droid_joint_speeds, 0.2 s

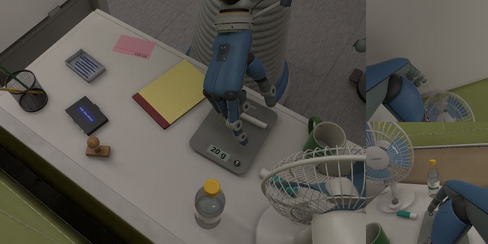R joints 97 31 40 119 19 70 0, 670 -182 102, 40 40 -82, 69 -73 -2, 71, tips 27 8 198, 27 140 200, 11 70 119, -18 65 106. L joints 106 7 19 116 -13 88 81, 725 68 288, 64 -77 4, -76 -61 23, 154, tips 26 17 196, 37 -167 199, 7 -168 200, -22 -169 194. Torso joints 332. Camera 1070 -413 826, -50 6 -86, 17 99 -3

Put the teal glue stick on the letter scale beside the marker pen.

[-0.03, -0.07, 0.08, -0.26, 0.19, -0.19, -0.20, 0.63, 0.000, 0.028, 0.000, 0.000, -0.033, 0.000, 0.000, 0.000, 0.000, 0.000, 0.000, 0.000, -0.05, -0.01, -0.01, -0.04, -0.01, 0.02, 0.01, 0.00, 0.000, 0.000, 0.000, 0.000, 0.000, 0.000, 0.000, 0.000, 0.000, 0.000, 0.000, 0.000, 0.024]
